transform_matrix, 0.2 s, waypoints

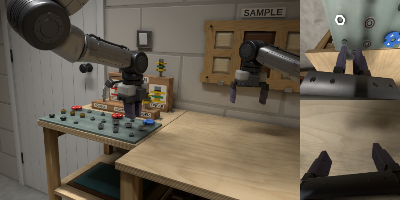R 250 -99 129, 0 0 -100, 0 -100 0, 94. L 154 304 83, 0 0 -100, 79 -61 0, 18. Base. Camera -631 189 325, 97 7 -24, 8 -100 3
right matrix: 1.000 0.000 0.000 0.250 0.000 -1.000 0.000 -0.099 0.000 0.000 -1.000 0.129; gripper: 0.094
left matrix: 0.609 0.794 0.001 0.154 0.794 -0.609 -0.003 0.304 -0.002 0.003 -1.000 0.083; gripper: 0.018
base: 0.000 0.000 0.000

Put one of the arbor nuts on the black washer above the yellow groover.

left matrix: 0.486 0.874 0.002 0.188 0.874 -0.486 -0.004 0.300 -0.002 0.004 -1.000 0.114; gripper: 0.010
base: 0.000 0.000 -0.001
